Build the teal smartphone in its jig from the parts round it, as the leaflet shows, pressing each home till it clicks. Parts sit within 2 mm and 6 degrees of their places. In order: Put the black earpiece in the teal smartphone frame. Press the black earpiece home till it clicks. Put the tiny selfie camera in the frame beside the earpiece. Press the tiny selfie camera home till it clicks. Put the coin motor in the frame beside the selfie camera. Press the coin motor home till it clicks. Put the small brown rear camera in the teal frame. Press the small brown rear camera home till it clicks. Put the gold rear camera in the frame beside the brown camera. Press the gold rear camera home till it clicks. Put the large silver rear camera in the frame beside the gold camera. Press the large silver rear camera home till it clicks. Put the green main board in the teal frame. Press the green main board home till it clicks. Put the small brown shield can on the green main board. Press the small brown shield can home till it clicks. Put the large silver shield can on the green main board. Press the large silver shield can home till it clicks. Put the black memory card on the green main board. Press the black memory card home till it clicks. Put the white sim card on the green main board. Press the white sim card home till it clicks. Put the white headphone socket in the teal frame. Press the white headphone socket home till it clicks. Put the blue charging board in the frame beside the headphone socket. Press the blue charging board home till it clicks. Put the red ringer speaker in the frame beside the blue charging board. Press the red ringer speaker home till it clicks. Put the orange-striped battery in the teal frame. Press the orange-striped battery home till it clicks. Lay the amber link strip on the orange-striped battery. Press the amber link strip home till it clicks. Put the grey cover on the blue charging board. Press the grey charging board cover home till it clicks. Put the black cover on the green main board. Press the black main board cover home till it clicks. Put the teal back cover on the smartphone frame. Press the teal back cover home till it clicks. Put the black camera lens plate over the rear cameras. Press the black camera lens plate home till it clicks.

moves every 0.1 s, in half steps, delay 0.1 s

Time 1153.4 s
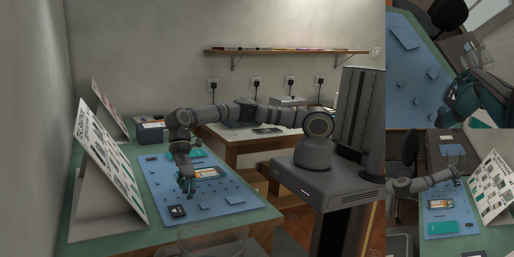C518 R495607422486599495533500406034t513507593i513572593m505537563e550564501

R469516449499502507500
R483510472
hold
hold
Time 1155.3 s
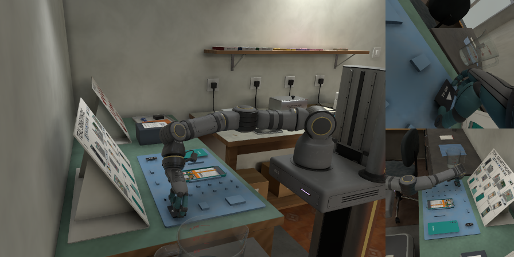C518 R490613414482598494532500405032t513508592i513570592m505537563e548568490

Rt500501500i500501500
Ri500498500m500500499
Rt500501500i501497499m500500497
Rt500503499i501495499
R501498501t500504499m500500497
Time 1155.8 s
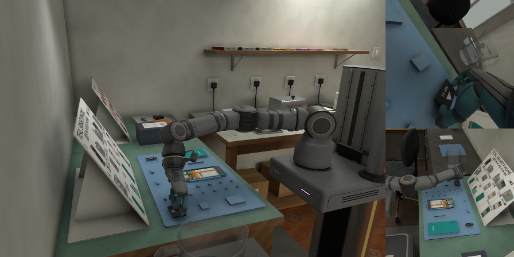C518 R490613414482598493532500405030t513510592i513569592m505537562e548568490

R501494501m500500497
R501490501500498500500
R500486500m500500497
R500482500
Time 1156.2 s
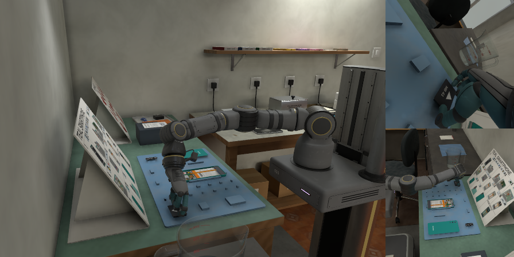C518 R490613414482598494532500405030t513510591i513569592m505537558e548568490

R500482500
hold
hold
hold
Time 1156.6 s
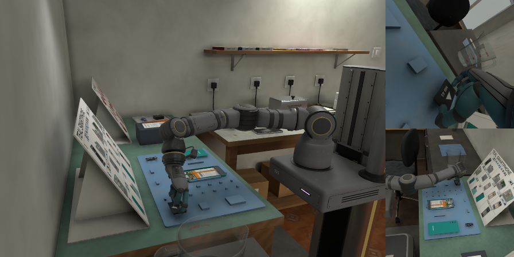C518 R490610414482598493533500406030t513510591i513569592m505537556e548566490

hold
R503490525
R506484554
R509482593501502499500
R514486622
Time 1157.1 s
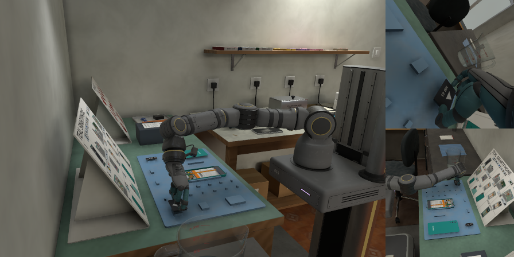C518 R491609417482598494533500406030t513510591i513569592m505537556e548566493

R517492639e531498616
R519498646e537506613
R517500647500502497500t500503499i500497499e543510605
R517500647i500497500e548504596
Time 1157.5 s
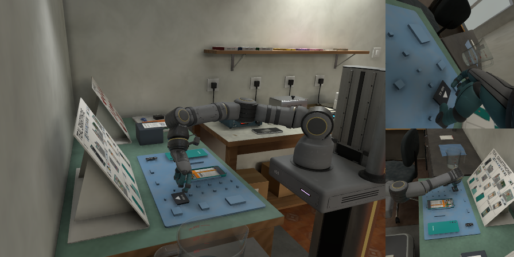C518 R493608437482598494532500405025t513513591i514565591m505537556e552565510

R517506639503502497500t501503500i500496501m500500507e545510582
R514508610i500496501e538508561
R509506565t501502501i501496501e523508534
Rt500503500i500495500e511500514
